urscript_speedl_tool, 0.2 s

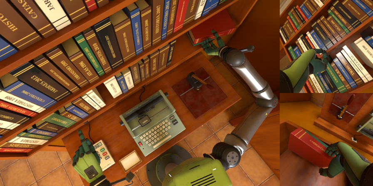R 329 874 592, -34 0 94, -1 100 0, 59, tips 15 10 124, 21 84 125, 4 83 125, -13 83 122, -28 86 109. L -246 725 34, -44 58 68, 31 81 -49, 0, tips 33 -78 95, 29 -110 122, 5 -40 64, -10 -38 59, -22 -37 55. Camera 2252, -5 95 31, 100 6 0

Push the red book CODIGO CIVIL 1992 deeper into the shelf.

speedl(in_tool([-0.004, -0.012, -0.208, -0.01, -0.08, 0.28]), a=5) # right
rq_move(126) # right
set_thumb([-0.001, 0.033, 0.000]) # right
set_index([-0.002, -0.025, 0.000]) # right
set_middle([0.000, -0.023, 0.000]) # right
set_ring([0.000, -0.022, 0.000]) # right
set_little([0.000, -0.020, 0.000]) # right
speedl(in_tool([0.131, -0.026, 0.125, 0.12, 0.01, -0.02]), a=5) # left
rq_move(255) # left
set_thumb([0.000, 0.000, 0.000]) # left
set_index([0.000, 0.000, 0.000]) # left
set_middle([0.000, 0.000, 0.000]) # left
set_ring([0.000, 0.000, 0.000]) # left
set_little([0.000, 0.000, 0.000]) # left
